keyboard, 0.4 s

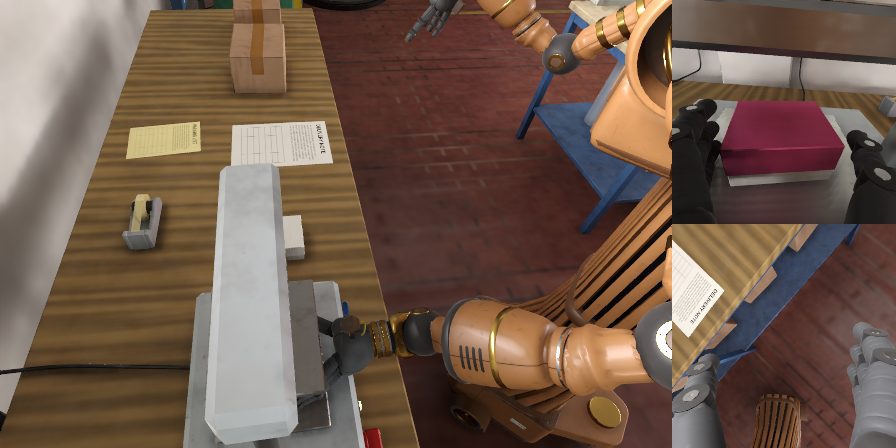R 277 542 1234, -40 91 10, 57 16 81, 126, tips 0 -75 145, 23 74 147, 0 74 147, -23 74 147. L -57 658 279, -98 14 -14, -14 1 99, 126, tips 0 73 145, 23 -72 146, 0 -72 146, -23 -72 146. Camera 807, 3 76 65, 100 -4 0

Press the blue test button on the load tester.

L> d58 r11 w26 k1 e1
